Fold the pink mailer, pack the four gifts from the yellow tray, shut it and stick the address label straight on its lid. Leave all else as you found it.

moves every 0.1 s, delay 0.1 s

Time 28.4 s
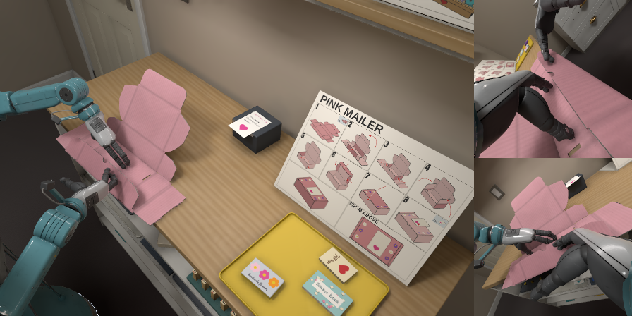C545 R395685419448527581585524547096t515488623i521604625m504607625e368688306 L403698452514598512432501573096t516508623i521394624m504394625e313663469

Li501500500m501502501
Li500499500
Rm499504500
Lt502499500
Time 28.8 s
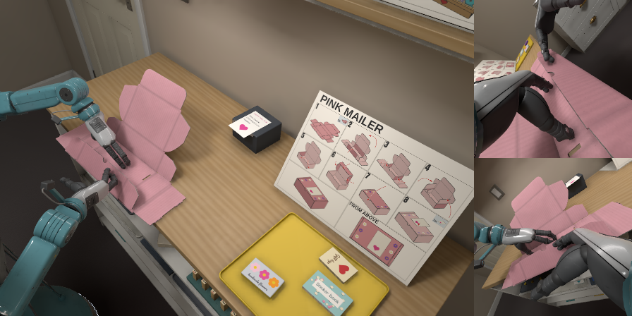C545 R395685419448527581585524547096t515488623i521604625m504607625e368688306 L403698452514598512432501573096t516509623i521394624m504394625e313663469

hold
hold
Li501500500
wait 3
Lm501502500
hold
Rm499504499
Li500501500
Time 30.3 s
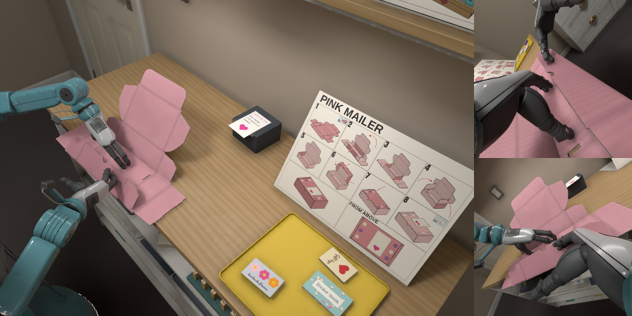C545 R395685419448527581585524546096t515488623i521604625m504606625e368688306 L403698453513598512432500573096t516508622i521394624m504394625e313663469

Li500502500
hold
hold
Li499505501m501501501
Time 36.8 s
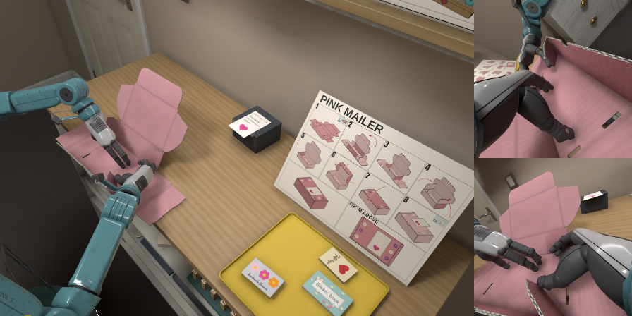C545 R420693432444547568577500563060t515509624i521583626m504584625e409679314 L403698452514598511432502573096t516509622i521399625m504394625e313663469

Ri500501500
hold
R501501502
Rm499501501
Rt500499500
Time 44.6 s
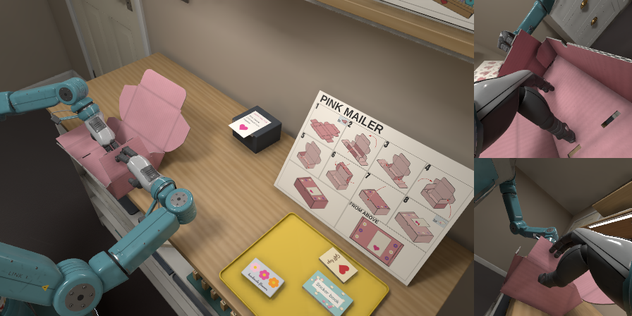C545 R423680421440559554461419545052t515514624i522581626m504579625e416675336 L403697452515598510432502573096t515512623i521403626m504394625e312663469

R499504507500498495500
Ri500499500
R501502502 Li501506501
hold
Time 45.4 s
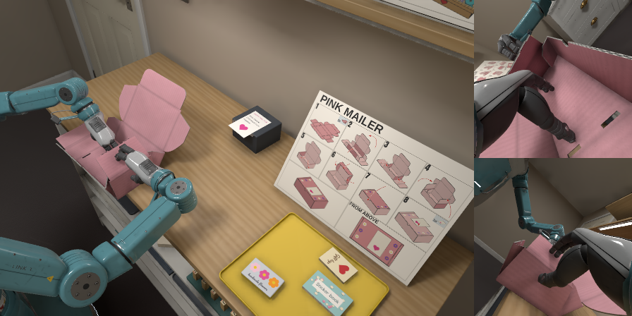C545 R422682424443564552453423543052t515514624i521580626m504580625e417674340 L403697452515598510432503573096t515512623i520403626m504394625e312663469

hold
hold
hold
hold
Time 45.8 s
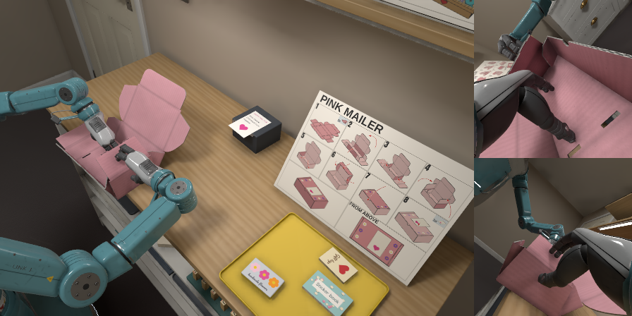C545 R422682424443564552453423543052t515514624i521580626m504580625e417674340 L403697452515598510432503573096t515512623i521403626m504394625e312663469

Rm500499500
hold
hold
hold
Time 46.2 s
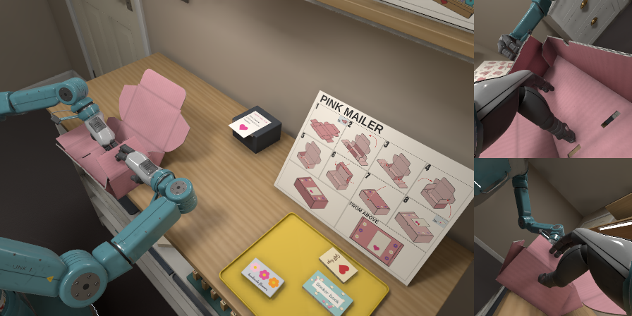C545 R422682424443564552453423543052t515514624i521580626m504580625e417674340 L403697452515598510432503573096t515512623i521403626m504394625e312663469

hold
hold
Li502507502
hold
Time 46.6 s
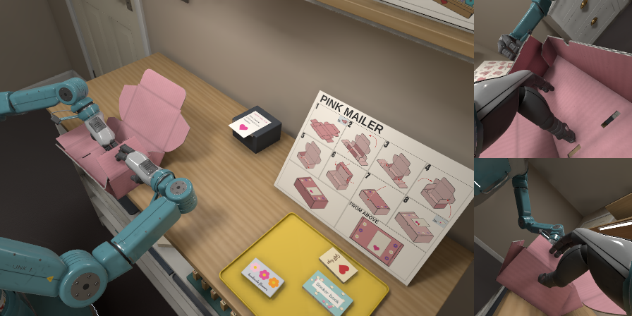C545 R422682424443564552453423543052t515514624i521580626m504580625e417674340 L403697452515598510432503573096t515512623i521403626m504394625e312663469

Rm501498500 Li502506501
R502500499499500499500t500497500i500503500m501501500 Lt500492501i501505501m500504500
R509494493496500496500t500495500i500505500m501504500 Lt500487501i501506499m500509500
R517487485493500493500m500505500 Lt500491501m500513500
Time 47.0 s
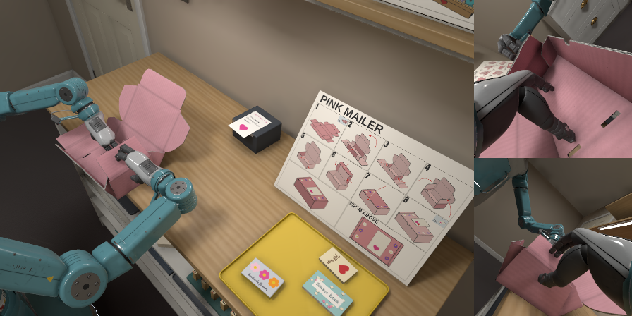C545 R422681424444564552452423543052t515514624i521580626m504581625e417674339 L403697452515598510432503573096t515511623i521403627m504394625e312663469

R523482479491500491500m500504500 Lt500491501m500511500
R525479477490500490500m499502500 L499510500t501492501i500506500m500506500
R523475480488500487500e524475485 L498497500502499502500t501495501i500503501m500500501
R518473485486500484500m500499500 L497481498502497502500t501482501i500513501m500504500
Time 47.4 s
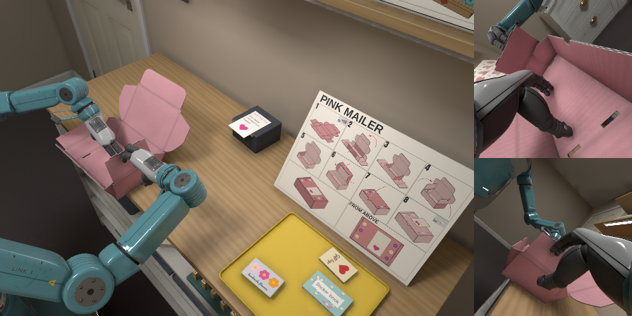C545 R431675415453577543444436552061t515509624i521584626m504585625e424668334 L403697452514598511432501573084t514504624i520402624m504408625e312663469

R508472493484500482500 L498459496501496500500t502470499i500521501m500510499
R499473500484500482500 L497448494499496499500t502467497i500522500m500512499
R491481510487501484500 L495453498496494500500t500509499i501495499m500498500
R484490520492501486500 L492465503493491502500
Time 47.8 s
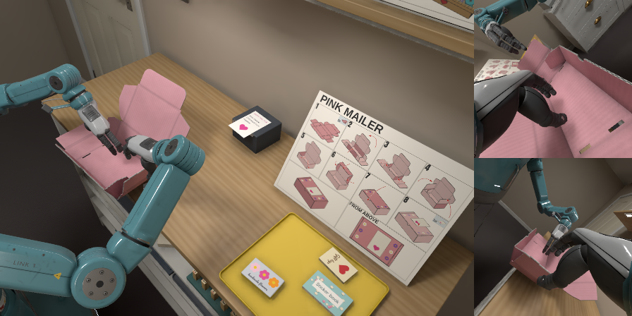C545 R436664411475594524431465563061t515509624i521585626m504585625e434656333 L401683451513598512428501570042t516476624i520422626m504416624e314659472

R474497532496500487500 L487478511488487504500i501486500
R466501541498501487500 L481488517484483506500i500495500
R462504546499501486500 L477496521482481507500
R462506545499501487500 L477499522481481508500
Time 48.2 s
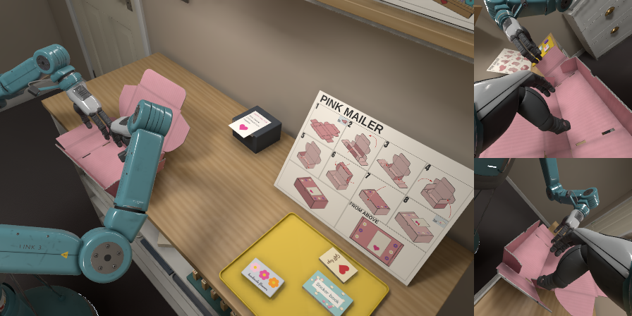C545 R427662423495599515427486567061t515509624i521585626m504585625e434653343 L395672454506600498416506554071t515496624i521409625m504410625e310657475

R466515538499501491500 L477499522480481508500
R471526531500501495500 L476500522480481508500
R478537523 L475500522480480508500
R484542516500500499500 L475501521480480507500
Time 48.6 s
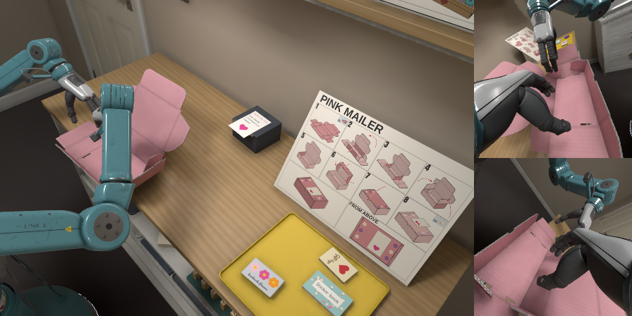C545 R413668440510599513427498568061t515509624i521585626m504585625e429653357 L385671463499595469404508526072t515497624i521409625m504410625e299659477

R492545508 L475504518481480505500
R498544504500500499500 L475507514482479503500
R501542501 L476512508483478500500
R501536501500499499500 L476516502484477496500
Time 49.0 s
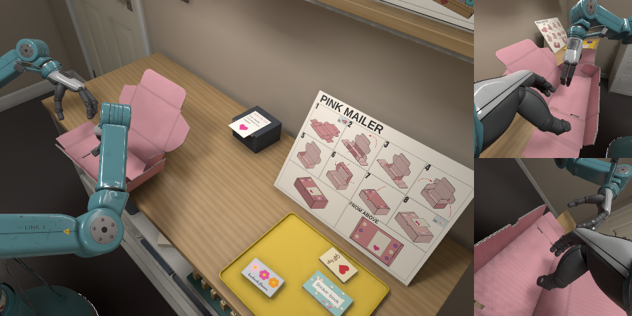C545 R409687444511599513427499568061t515509624i521585626m504585625e424661357 L374672469506583444400503493072t515497624i521409625m504410625e285662476

R501528500 L476519498485476494500
R500519500 L477521497486476494500
R501512499 L477522496486476494500
R502511499498501499500 L478522496487476494500
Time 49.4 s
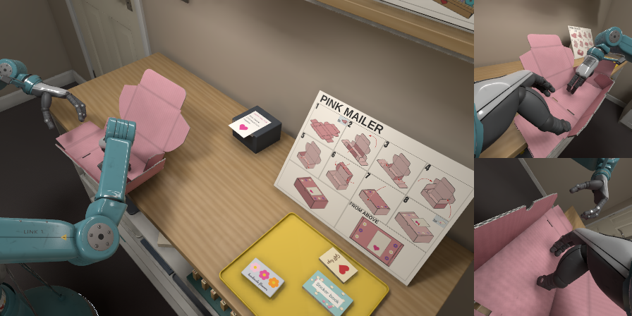C545 R409697445511598514426498567060t515509624i521583625m504585625e421664355 L365679469534567434409505458072t515497624i521409625m504410625e263669465

L481520496488479494500
Ri501502500 L484516497490483495500
Ri501503500 L489512498493488497500
L494508499495492498500
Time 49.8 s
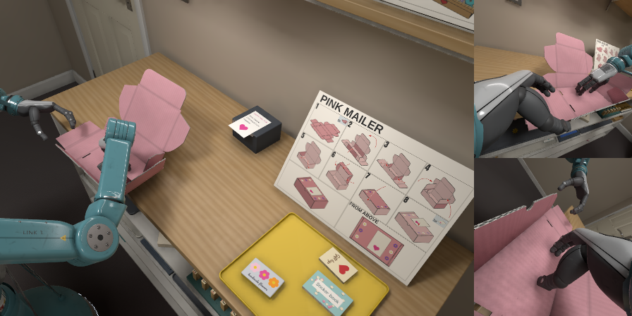C545 R409697445511598514426498568061t515509624i521583625m504585625e421665355 L357686467560552438427502431072t515497624i521409625m504410625e248673447

R501511499 L498504499
hold
Ri500503501
L501501501
hold
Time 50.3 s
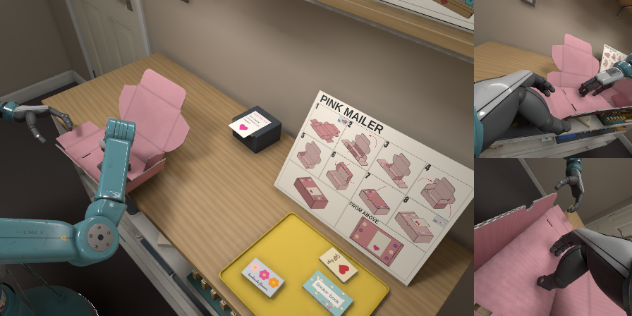C545 R409697445511598514426498568061t515509624i521583625m504585625e421665355 L356687467565548441432501426072t515497624i521409625m504410625e246674442

Ri501504501
Rt501500501
Ri501505501 L501501502
Ri501505500
Ri501506500
Rt501499500 L501501501
Rt501501500i500501500m500499500
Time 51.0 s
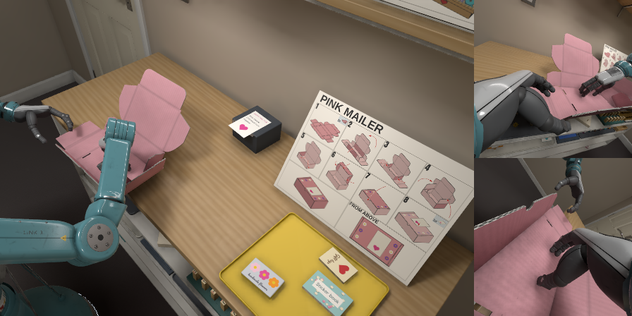C545 R409697445511598514426499568060t515509625i521584626m504585625e421665355 L356688467565548441432501426072t515497624i521409625m504410625e246674442

Rt501505500i500497500m500498500 L501506501500497500500
Rt501508499i500495499m500497499 L501515502500493500500
Rt501507500i500496500 L503519500500491500500
Rt501506500i500497500m499500500 L506518498500492500500
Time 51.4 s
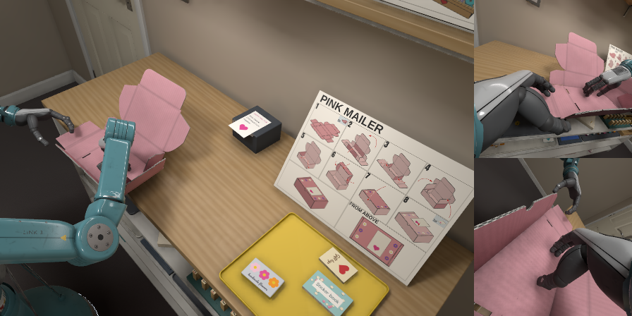C545 R409697445511598514426499568059t515509625i521583625m504582625e421665355 L356692468569548445437501422072t515497624i521409625m504410625e246675440

Rt501504500i500498501 L513513492500494500500
Rt501503500i500499501m500502501 L521506486
Rt501502500 L525499488
Ri500501500 L522496499
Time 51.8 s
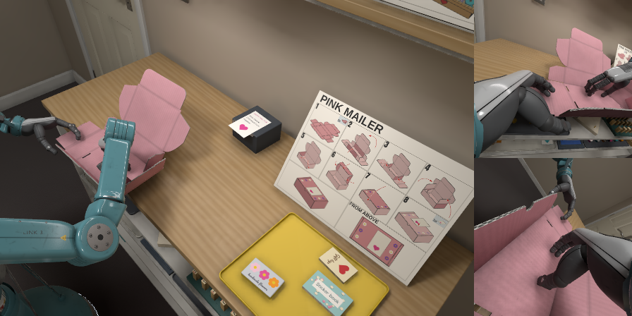C545 R409697445511598514426499568059t514510625i521583625m504583625e421665355 L363696463572548450443501418072t515497624i521409625m504410625e250680432

Rt501501500 L522495509500501501500
L527495515500503500500
L532496513499504500500e533506519
Rt501500500 L534499505499504500500t500499501
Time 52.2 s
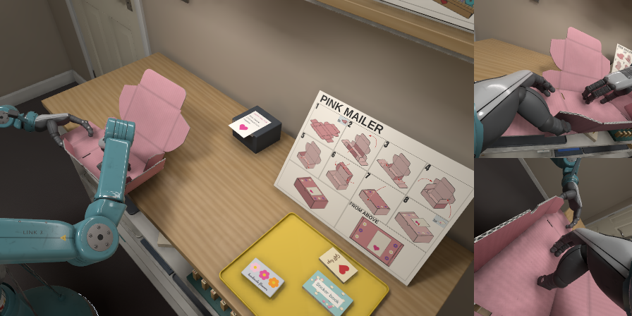C545 R409697445511598514426499568059t514510624i521583625m504584626e421665355 L373693467571548448440501420073t515498624i521409625m504410625e260684437

Rm500501500 L534501494500506500500
L531502484501509501500
L525503478500510501500
L517504476500508500500t501498500
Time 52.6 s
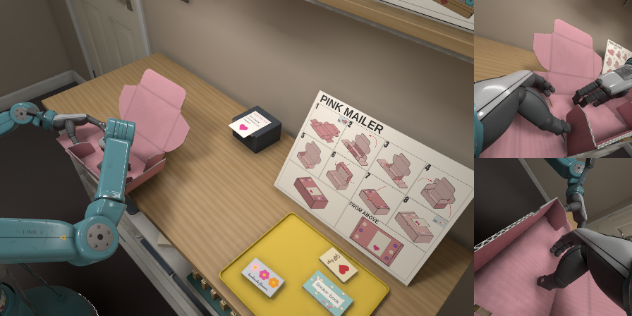C545 R409697445511598514426499568060t514509624i521583625m504584626e421664355 L387693462564548440432500427073t514498625i521409625m504410625e274685442

L506503487
L494500508500497500500
L482496525500494500500
L471493532500495500500t501501500
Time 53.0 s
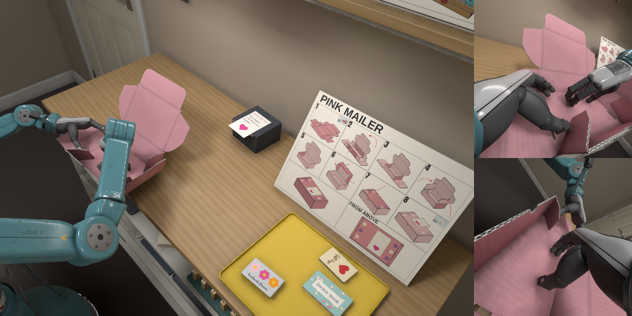C545 R409697445511598514426499568060t514509624i521583625m504584626e421664355 L387694461563548439430500428071t515496625i521409625m504410625e276686443

L467492535
L468494536t500501500
L476499535500501500500
L487504533500502500500
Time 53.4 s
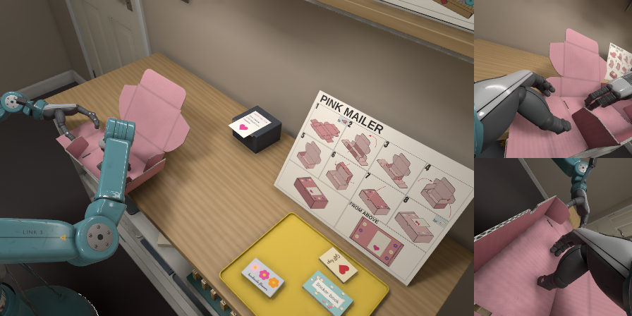C545 R409697445511598514426499568060t514509624i521583625m504584626e421664355 L373691475565548441432501426072t516496625i521409625m504410625e266681448

L501508532500505500500
L514512532499508501500
L521512525500509500500
L520508513500507500500
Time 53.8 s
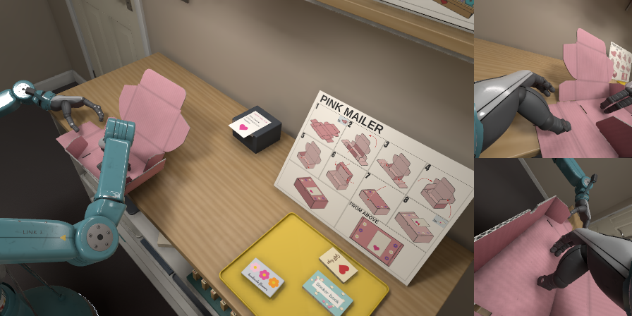C545 R409697445511598514426499568060t514509624i521583625m504584626e421664355 L375694488559548435426500433072t515497625i521409625m504410625e271678457

L519505498500504501500
L521503485
L517501479
L506498480500499500500
